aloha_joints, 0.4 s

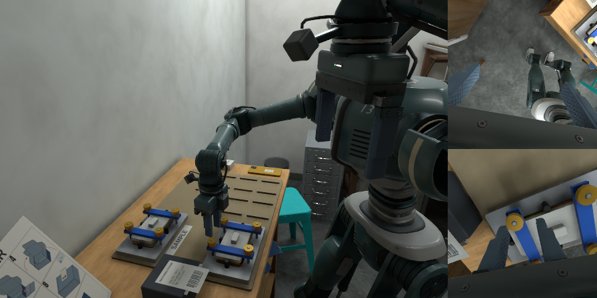R joints 73 24 -85 91 -105 88 -76, 468 -69 114, 0 0 -100, -61 -79 0, 37. L joints 151 60 -110 104 -52 115 -132, 331 302 495, 0 0 -100, 0 -100 0, 110. Torso joints 464. Base. Camera 549 628 649, -16 -91 -39, -98 18 -3
[2.641, 1.045, -1.928, 1.821, -0.907, 2.001, -2.312, 1.00, 1.280, 0.417, -1.490, 1.582, -1.840, 1.534, -1.322, 0.34, 0.464, 0.000, 0.000, 0.000]

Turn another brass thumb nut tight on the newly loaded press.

[2.641, 1.046, -1.928, 1.822, -0.906, 2.000, -2.312, 1.00, 1.276, 0.361, -1.520, 1.510, -1.850, 1.503, -1.521, 0.34, 0.465, 0.000, 0.000, 0.000]
